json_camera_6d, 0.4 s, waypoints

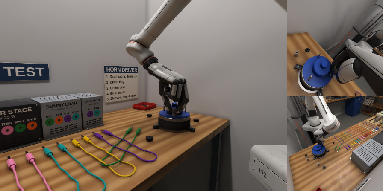R 121 54 649, 5 99 14, 90 1 -44, 5, tips 21 54 176, 34 80 179, 9 81 178, -14 60 82, -31 58 74. Base. Camera 1038, 0 -99 -14
{"arm": {"position": [0.121, 0.054, 0.649], "rotation": [0.437, -0.145, 0.888, 0.898, 0.012, -0.440], "gripper": 0.005, "thumb": [0.021, 0.054, 0.176], "index": [0.034, 0.080, 0.179], "middle": [0.009, 0.081, 0.178], "ring": [-0.014, 0.060, 0.082], "little": [-0.031, 0.058, 0.074]}, "base": [0.000, 0.000, 0.000]}

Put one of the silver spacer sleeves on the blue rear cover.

{"arm": {"position": [0.121, 0.059, 0.649], "rotation": [0.437, -0.145, 0.888, 0.898, 0.015, -0.440], "gripper": 0.000, "thumb": [0.021, 0.055, 0.176], "index": [0.034, 0.079, 0.178], "middle": [0.009, 0.079, 0.178], "ring": [-0.014, 0.059, 0.082], "little": [-0.030, 0.058, 0.074]}, "base": [0.000, 0.000, 0.000]}
